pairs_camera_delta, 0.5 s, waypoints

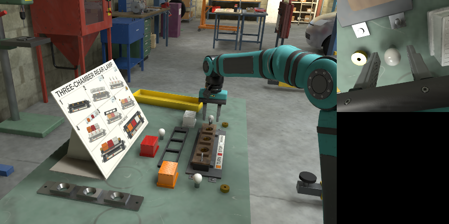R 179 24 1270, -3 92 39, -97 -11 19, 44. Camera 546, 3 -92 -39

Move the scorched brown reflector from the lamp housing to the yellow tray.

position x=+0 y=-22 z=-12
